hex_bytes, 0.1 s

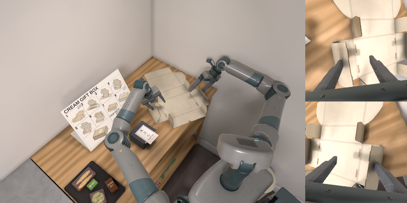R 301 1101 1000, -46 89 -2, 83 43 36, 114. L 33 1108 881, 37 90 24, 82 -44 36, 80. Base. Camera 1182, 0 77 63, 100 0 0

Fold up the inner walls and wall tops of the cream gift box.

7F38C081B7618027E61C07F272F8018A17FE80E601800800800
